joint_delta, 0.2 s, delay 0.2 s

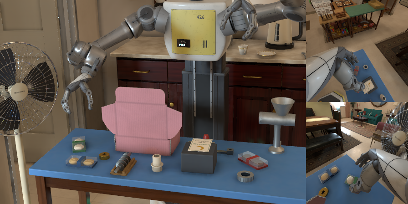R joints 38 54 -22 102 -147 88 -79, 694 -326 168, 37 32 -87, 50 -86 -10, 70, tips 12 8 134, 25 94 135, 6 94 135, -11 94 131. L joints 89 66 -44 86 -109 116 -50, 659 295 498, 42 -36 -83, -6 -93 37, 70, tips 12 -8 134, 25 -94 135, 6 -94 135, -11 -95 131. Torso joints 719. Base. Camera 2389 619 854, -89 -33 -33, -33 94 -4

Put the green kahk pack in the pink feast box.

R519475385428425484520501t500500500i500500500m500500500r500500500 L631479257368603499505501t500500500i500500500m500500500r500500500 B500500500
